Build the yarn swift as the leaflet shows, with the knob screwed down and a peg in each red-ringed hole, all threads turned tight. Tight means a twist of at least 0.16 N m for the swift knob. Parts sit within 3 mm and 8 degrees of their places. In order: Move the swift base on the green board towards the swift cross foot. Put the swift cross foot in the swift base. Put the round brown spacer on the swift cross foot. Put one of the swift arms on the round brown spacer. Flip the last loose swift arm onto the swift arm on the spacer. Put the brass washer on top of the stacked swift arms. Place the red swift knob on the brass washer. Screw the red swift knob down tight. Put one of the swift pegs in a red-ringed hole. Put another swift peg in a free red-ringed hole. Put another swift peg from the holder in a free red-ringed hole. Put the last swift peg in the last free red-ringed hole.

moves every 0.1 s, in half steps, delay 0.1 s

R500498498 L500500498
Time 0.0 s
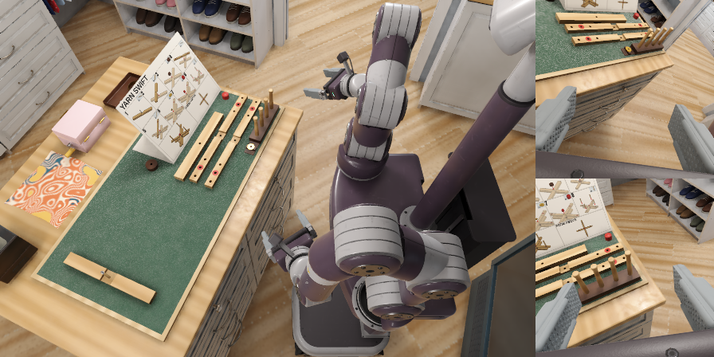C559 R532724474437550559566494575094e564629417 L503723348474550583585471544094e532626298

B500500498
B501501492
B503501483
B504502473
B505502465
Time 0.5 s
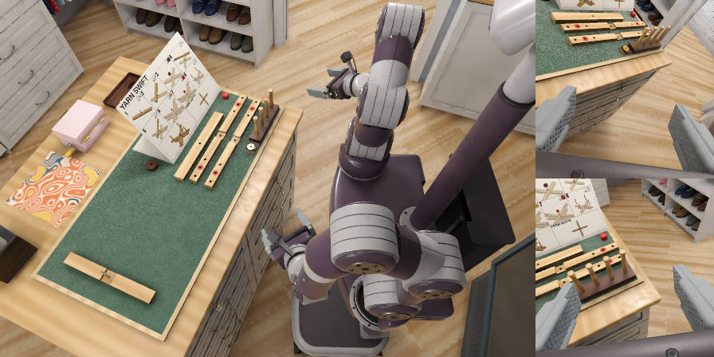C559 R536724474439550562569494573094e565629417 L503723350477550583586471541094e530626299

B507503457
B508503449
B509503442
B510503436
B511504430
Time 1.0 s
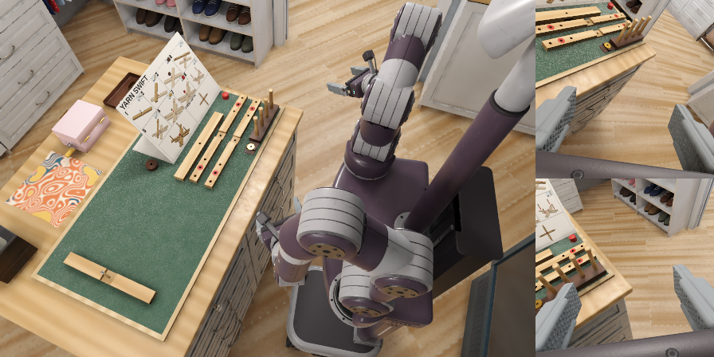C559 R555724478451550571580494559094e573629416 L500723361492550586592471525094e519626305

B511504425
B512504421
B513505419
B513505417
B513505414
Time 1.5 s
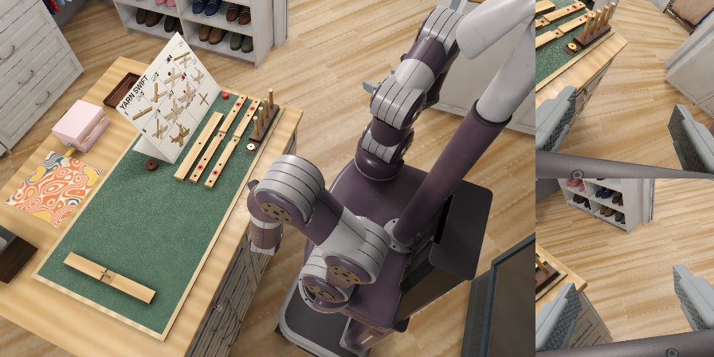C559 R587724475473550582594494535094e586629412 L501723378517550585596471499094e504626319

B513505413
B513505414
B513504416
B513504420
B512504424
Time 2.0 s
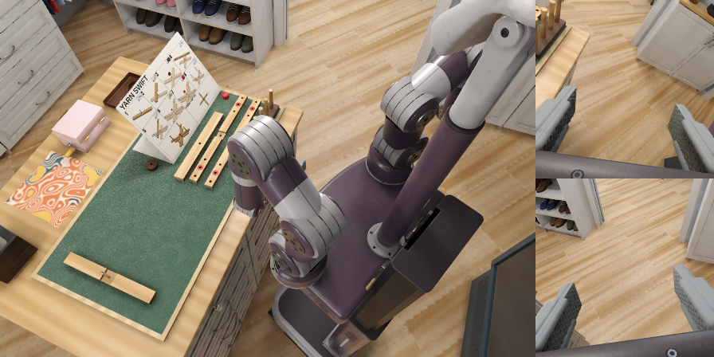C559 R619724463499550586600494504094e599629402 L508723396542550576591471469094e493626339

B511504427
B510504432
B509504439
B509503445
B507503454
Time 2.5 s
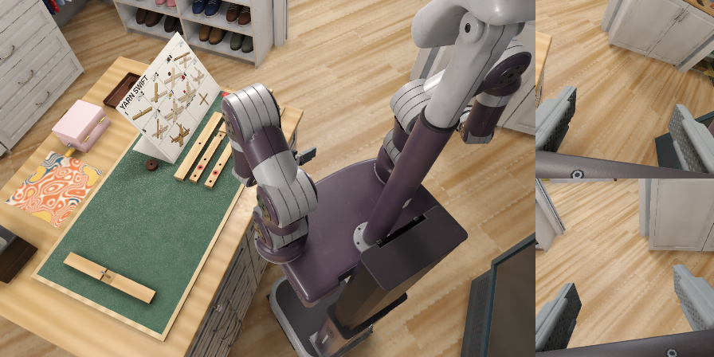C559 R641724446521550584598494480094e607629392 L517723409559550563580471448094e489626358

B506503461
B505502469
B504501477
B502501486
L500498500
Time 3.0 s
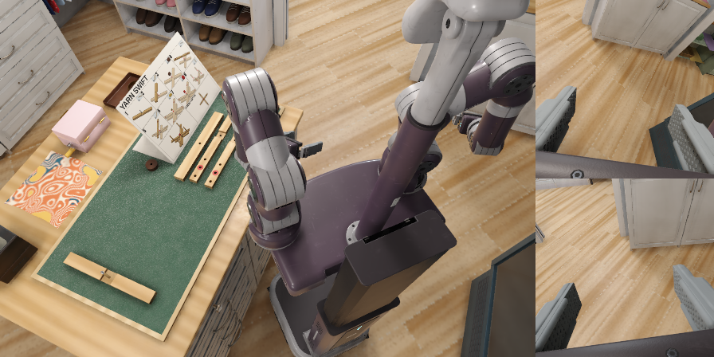C559 R650724436530550581595494468094e610629386 L522723414566550556574471439094e488626368

hold
hold
hold
hold
R498500500
R498506500e500508500 L498508500e500508500
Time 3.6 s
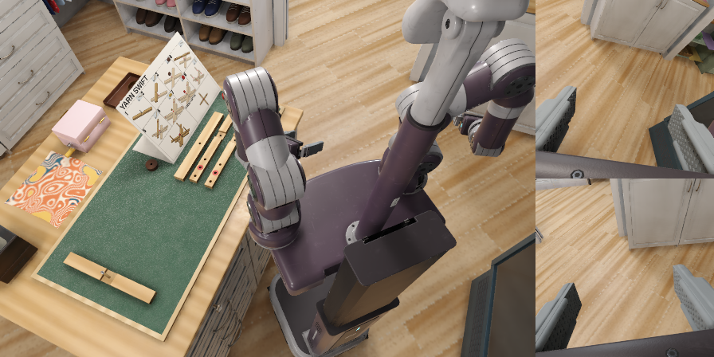C559 R650724436531550581594494468094e610629385 L523722414566550555573471439094e488626369

R498518500e500520500 L498520500e500520500
R498530500e498532500 L498532500e500532498
R498540500e500542500 L498540500e500542500
R500550500e506550501 L500550500e497550508
R500556500e508554501 L500556500e497554512
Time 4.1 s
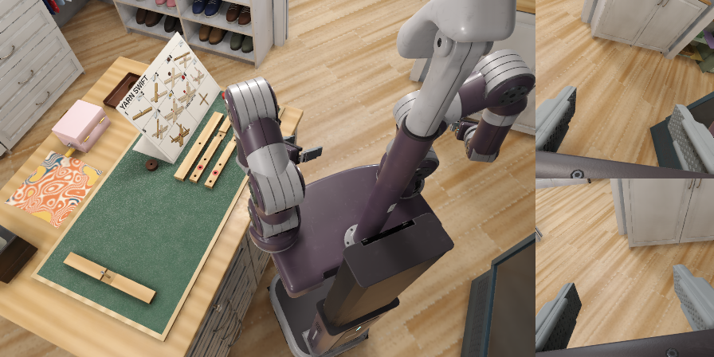C559 R650731436531550581594494468094e611635385 L523730414566550556573471439094e488633369

R498552500e504552500 L498552500e500552504
R498546500e500548500 L498548500e500548500
R498544500e498546500 L498544498e500546498
R498544500e500546500 L498544498e500544498
R498542500e500544500 L498542500e500544498
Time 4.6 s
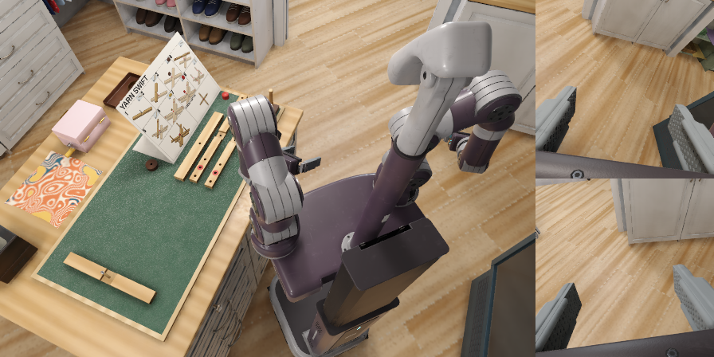C559 R650745436531550581594494468094e612649385 L523743414566550556573471438094e487646370

R498542498e500542500 L498542500e500544500
R498540500e500542500 L498542500e500542498
R498542500e500544500 L498544500e500544500
R498542500e500544500 L500544500e500544500
R498544500e500546500 L500544500e500546500
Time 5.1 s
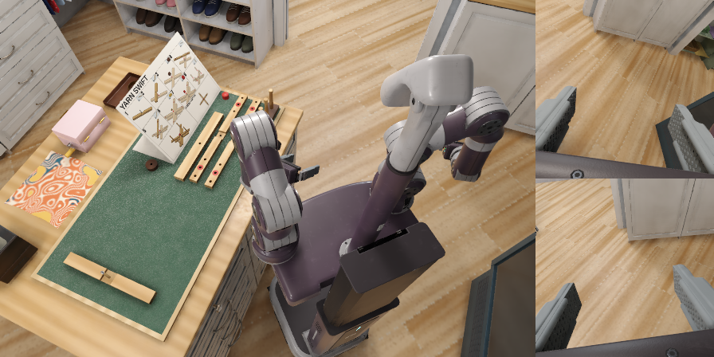C559 R650756436531550581594494468094e612660385 L523755414566550555573471439094e487657370

R500544500e500546500 L498544500e500544498
R500542500e498544500 L498540500e500542496
R498532498e492536499 L498534500e503536490
R498520498e490526499 L498522500e503526488
R498508500 L498510500
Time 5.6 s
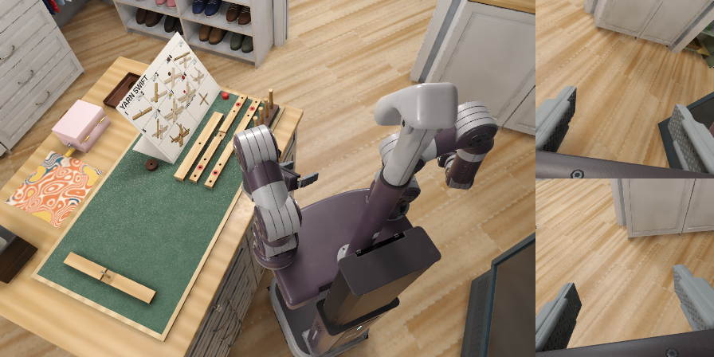C559 R650767436531550581594494468094e611671385 L523766414566550556573471439094e488668369

hold
hold
hold
hold
L482502496500496500464
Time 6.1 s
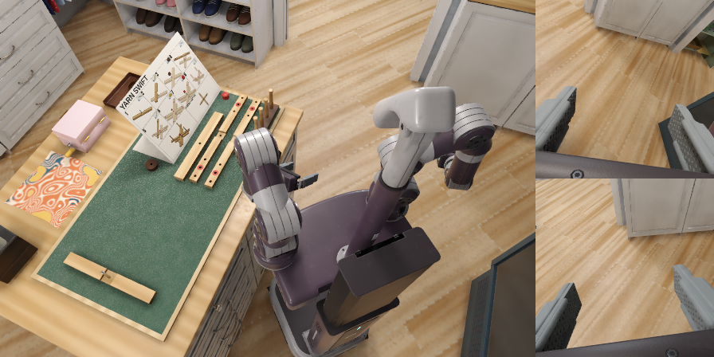C559 R650767436531550581594494468094e610673385 L523766414566550555573471439094e488670369

L461502493498492502500
L431504491498486502500
L409508489496482503500
L394510479496476503500
L391512472495472505500
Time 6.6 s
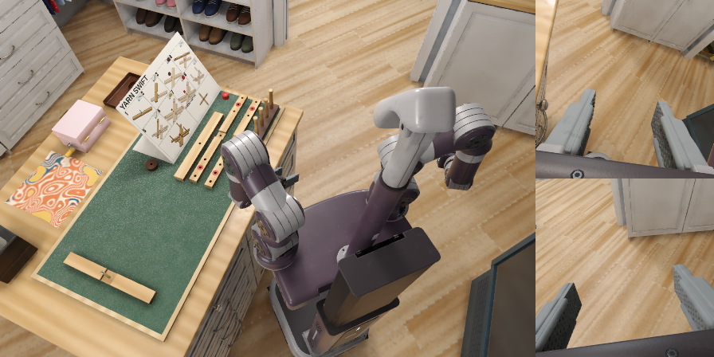C559 R650767436531550581594494468094e610673385 L507767412559552561580471448058e482670366

L392512464493468505500
R500500498 L394512459493466507500
L395514453493466507500
L397514451491466507500
L396514449491464505500
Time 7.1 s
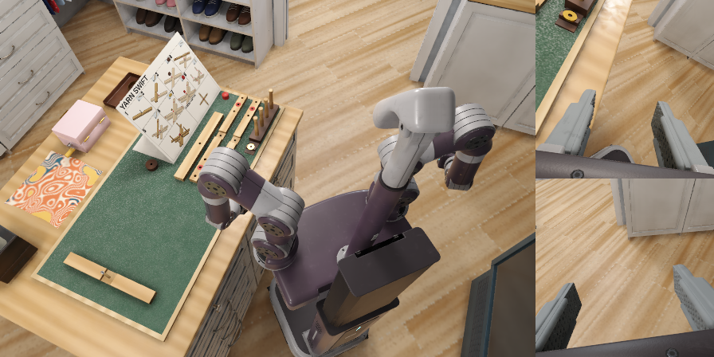C559 R650768436531550581594494468094e610673385 L480770402538557573593473474058e471670355

L396514447491464505500
L396514445491464507500
L396514445491464507500
L396512445491464507500
L396512443493464507500
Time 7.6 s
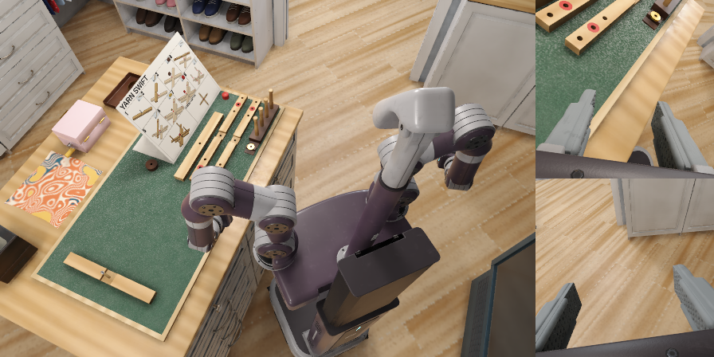C559 R650768436531550581594494468094e610673385 L453773388511563577597476506058e465670344

L397512441493464507500
L397514439491462507500
L397512439491462507500
L399512439491462505500
L397512437491462507500
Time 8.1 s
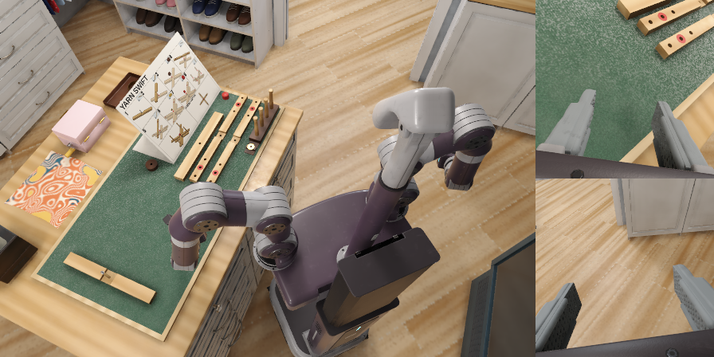C559 R650767436531550581594494468094e610673385 L427777372483567572591482537058e461673336

L397510437493462507500
L399510437493462507500
L399510437491462507500
L399510435491462507500
L401508435493460507500
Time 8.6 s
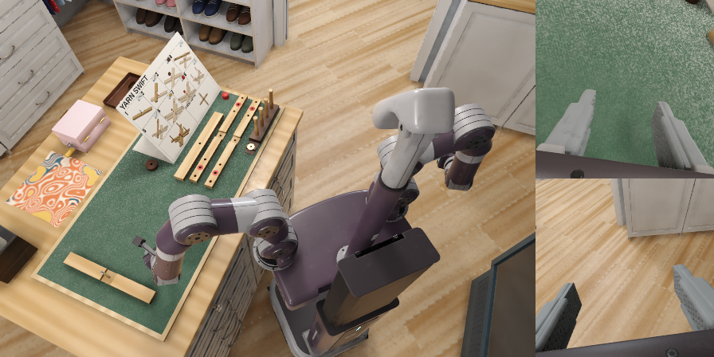C559 R650767436531550581594494468094e610673385 L401780356459570559575489565058e455677331

L401508435493460507500
L401508435491462507500
L405508436491464507500
L411506441493464507500
L431504453495472505500
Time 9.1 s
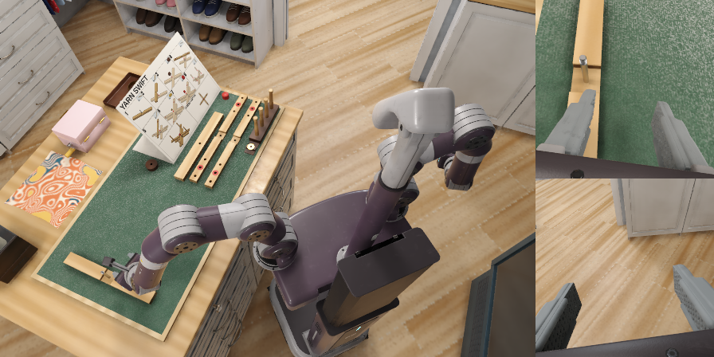C559 R650767436531550581594494468094e610673385 L376783339440570538550497586058e448684329

L454502468496480503500
L476498485
hold
L500498500498498502500
hold
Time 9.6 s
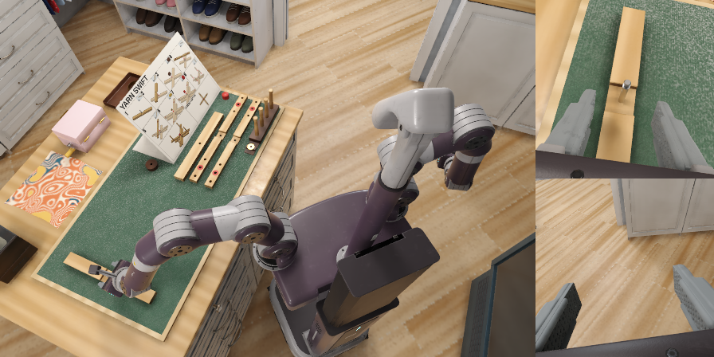C559 R650767436531550581594494468094e610673385 L367783334434570529540499592058e445687328

hold
L500498502
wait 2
L500496502
hold
L502498502
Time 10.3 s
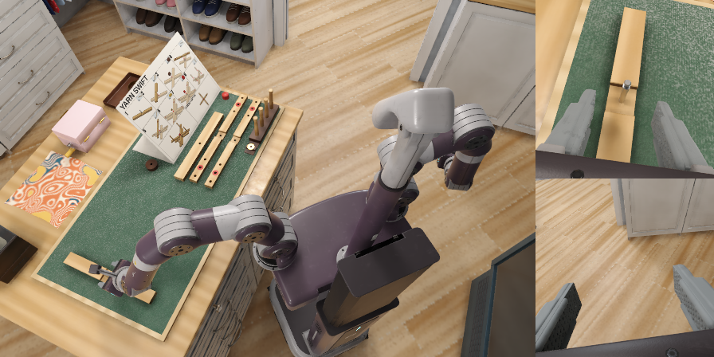C559 R650767436531550581594494468094e610673385 L367783334434570528540500592058e445687329

hold
hold
Re498500500 L502516500e489508495
L504534499
L504548497
L504552499
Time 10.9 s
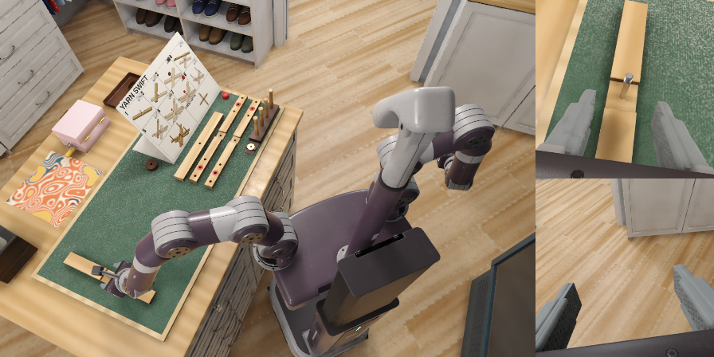C559 R650767436531550581594494468094e610673385 L368788334434570528540500592058e443689328

L504548500
L502538500500500500500
L502522500
hold
L502500502
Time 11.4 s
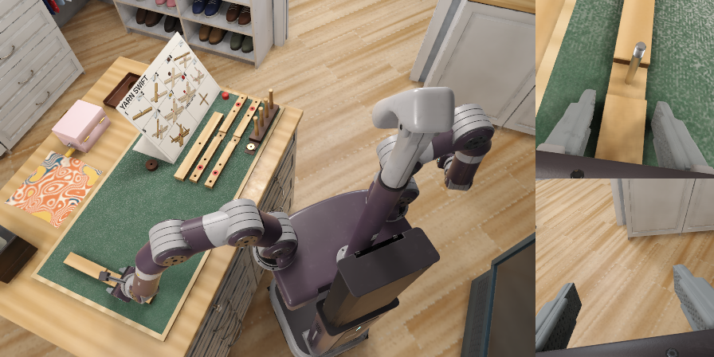C559 R650767436531550581594494468094e610673385 L368798333434570529540500592058e439698326

hold
L502498502
L502498502500500500460
L502498502500500500460
L502498500500500500460
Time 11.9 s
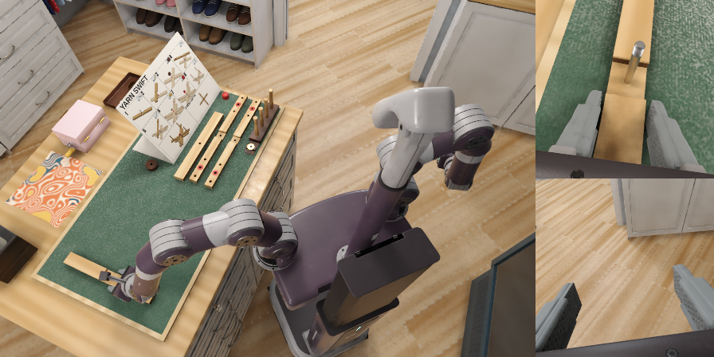C559 R650767436531550581594494468094e610673385 L368798333434570529540500592040e439698327

L500498500500500500490
L500498502500500500490
L500490502500500500490
L502478502
L502462500
L500454500
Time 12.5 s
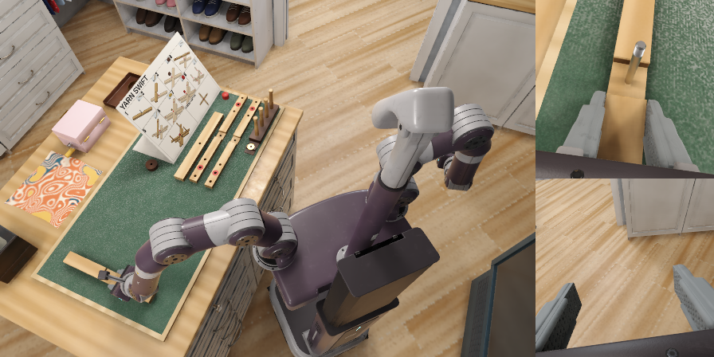C559 R649767435531550581594494468094e610673385 L368796334435570529540500592040e440696327

L500456500
L500468502
L502482502
hold
L500496500
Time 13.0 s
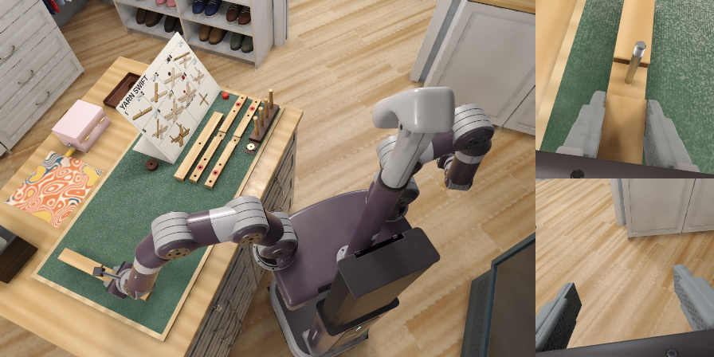C559 R650767436531550581594494468094e610673385 L368788333435570529540500592040e443690328

hold
L504496502500502502500
L512494514500504502500
L525492527500508502500
L543490546500516500500
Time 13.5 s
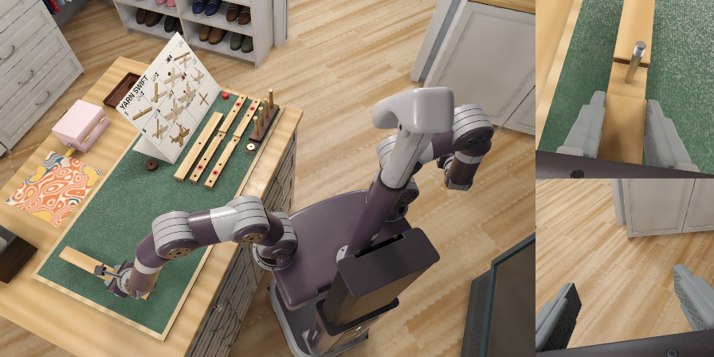C559 R650767435531550581594494468094e610673385 L369788335435570530542500591040e443689328

L559486564500522500500
L569488575502526500500
L575492580502530500500
L577498580502530500500
L576504582500530500500
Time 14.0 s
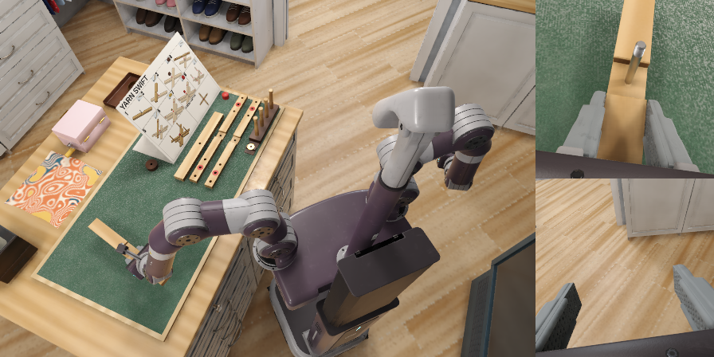C559 R650767436531550581594494468094e610673385 L386785352442570543560500580040e450684333

L576512582500530500500
L573518578502528500500
L566520569502524500500
L554520555500520500500
L536522537500514500500
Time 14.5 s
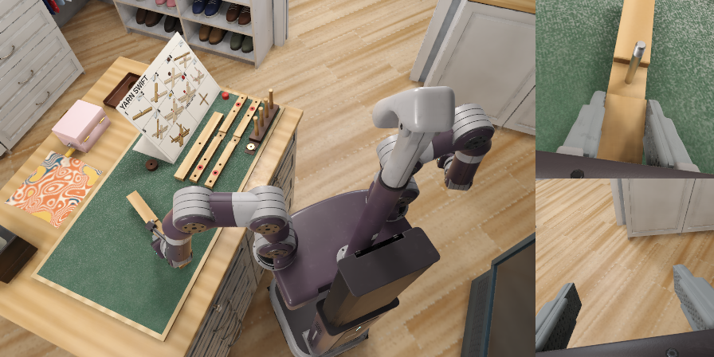C559 R650767436531550581594494468094e610673385 L404789371454569555577501564040e454684340

L520520519502508500500
L509522507
L504524502
L500522500
L502520500e498518500
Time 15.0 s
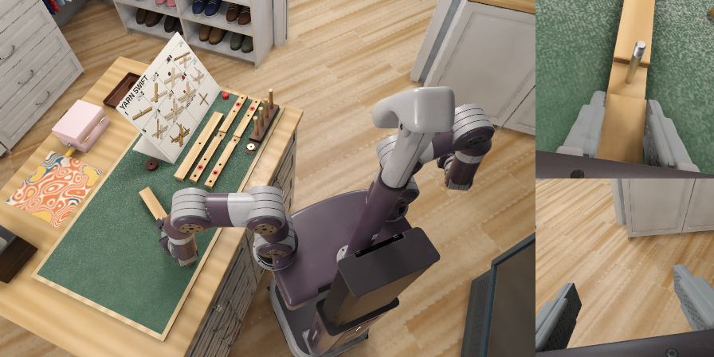C559 R650767436531550581594494468094e610673385 L407796375457569558580500560040e451689342

Re500500500 Le504514500
L502502500
hold
hold
L500498500
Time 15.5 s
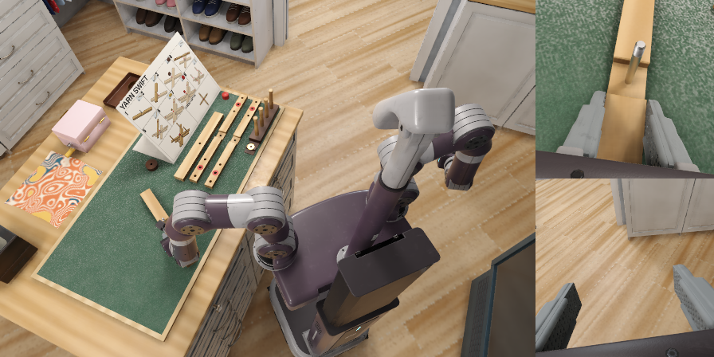C559 R650768436531550581594494468094e610673385 L407798375457569558580500560040e451691342

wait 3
L500500502500500500518
hold
L500500500
hold
L500498500
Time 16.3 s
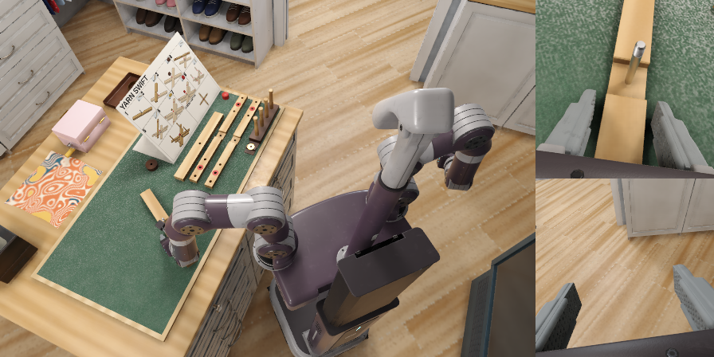C559 R650767436531550581594494468094e610673385 L407798375457569558580500560058e451691342

L502484498
L507468495e529474497
L523446497500504500503e549456498
L542432505500510500500
L554440537500520500495
L555466573502532500500
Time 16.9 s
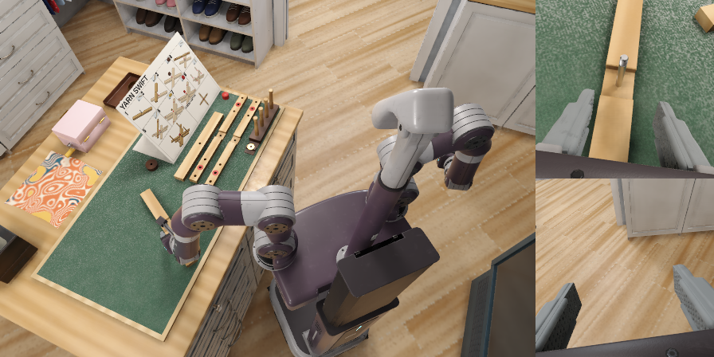C559 R650767436531550581594494468094e610673385 L412788375458569559582500558061e460683342

L540486602504538499500
L522496616504540499500
R498498502 L511502620504540499500
L507502620504540500500
L505504620504540500500
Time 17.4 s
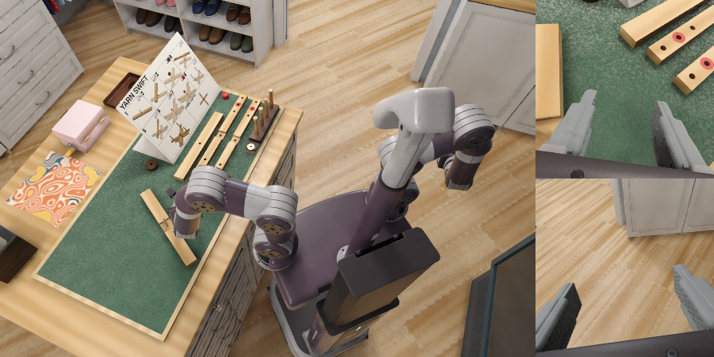C559 R650767436531550581594494468094e610673385 L421783399478568570595500530056e460681352

L503504619504540500500
L500504617504538500500
L498506617504538500500
L500506615504538500500
L500506613504536500500
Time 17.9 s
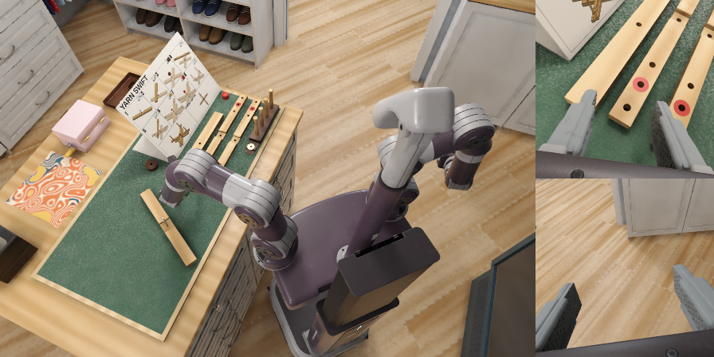C559 R650767436531550581594494468094e610673385 L421785430504567574600499495056e451688369

L500506613504536500500
L499504609504534500500
L500504585502528500500
L501502561502520500500
L500500532504510500500
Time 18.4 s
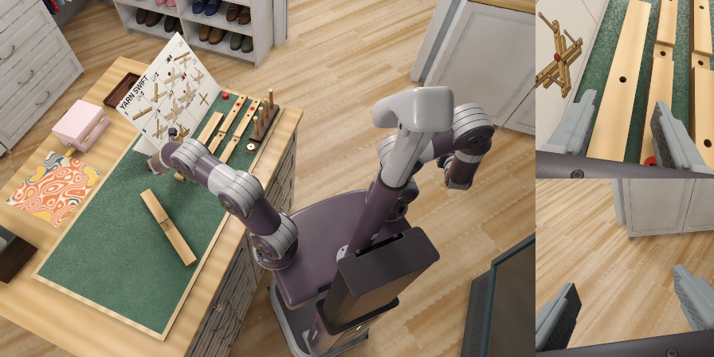C559 R650767436531550581594494468094e610673385 L420787457527566571594499465056e444701385

hold
L502498500502500500500
hold
L502500500500500500489
L502510500
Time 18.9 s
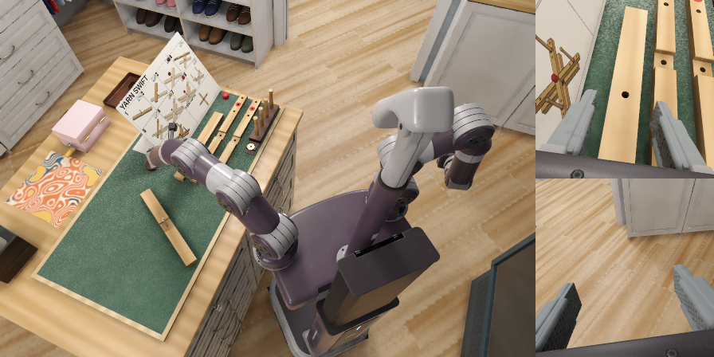C559 R650767436531550581594494468094e610673385 L420787461530565570592500461056e443704387

L504522499502500500500
L504532497
L502534496
L500532498
L500530498
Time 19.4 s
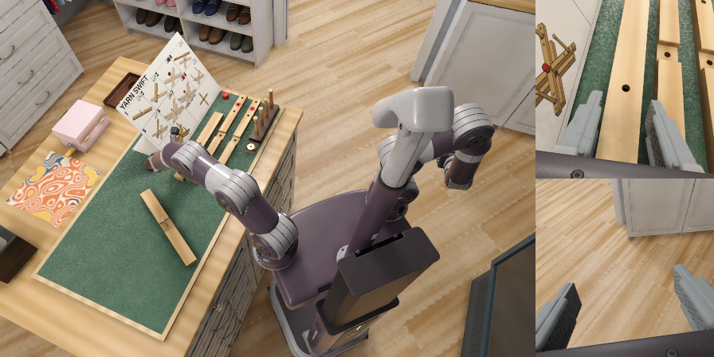C559 R650767436531550581594494468094e610673385 L421793461530564571592500461045e442708388

L502520498
L502508498
hold
L500496498500500500460
L500496498500500500460
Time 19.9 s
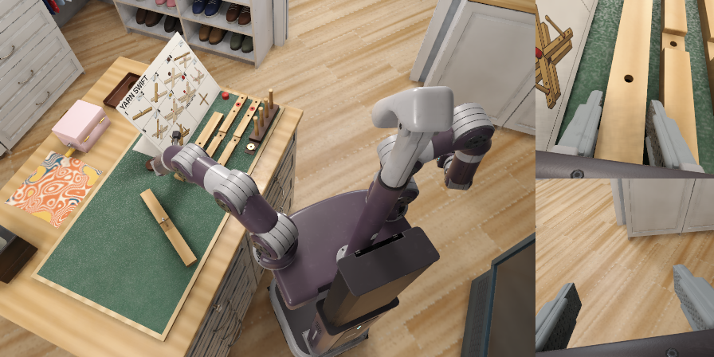C559 R650767436531550581594494468094e610673385 L421798461530564571592500461045e441712389

L500498500500500500490
L500498500502500502490
L500496498502500502490
L502486498500500500500
L500474498
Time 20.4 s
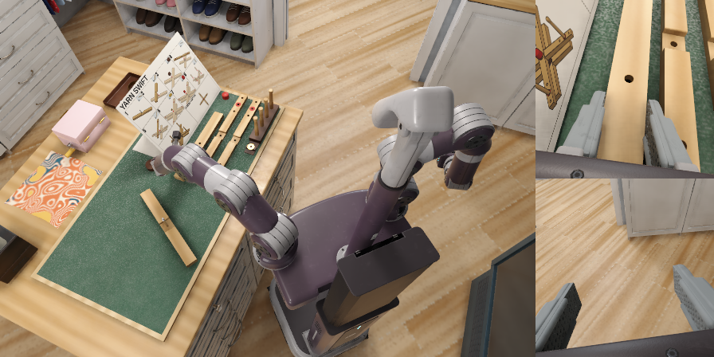C559 R650767436531550581594494468094e610673385 L421798461530564571592501461040e441712389

L500456498
L500440498
L502440498
L502454498
L502474500
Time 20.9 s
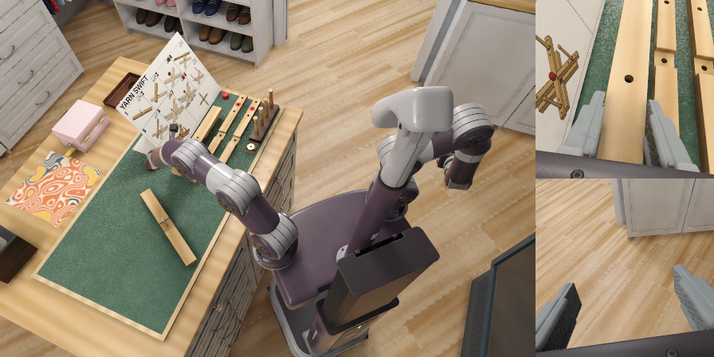C559 R650767436531550581594494468094e610673385 L421787461529565570592501461040e443704387

hold
hold
L500496498
L500496496
L498492484502502500500
